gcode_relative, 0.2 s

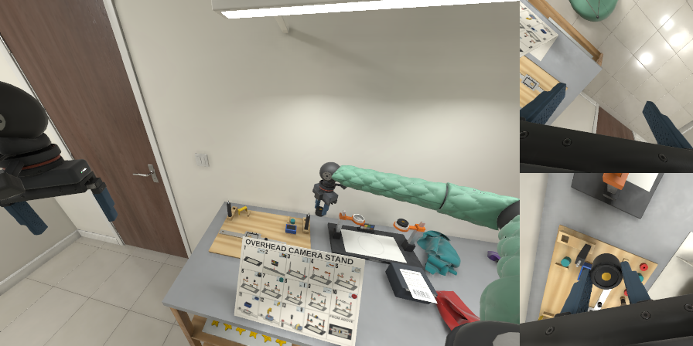R 673 -495 223, 1 2 -100, -99 -10 -1, 41. L 499 252 538, 0 0 -100, 0 100 0, 110. Base. Camera 149 -28 796, 83 -25 -50, -29 -96 0

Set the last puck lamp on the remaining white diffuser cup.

T1 G91 G1 X-10.1 Y-27.1 Z18.2 A0.5 B-0.2 C-0.8 S30.7
T2 G91 G1 X0.0 Y-0.4 Z0.1
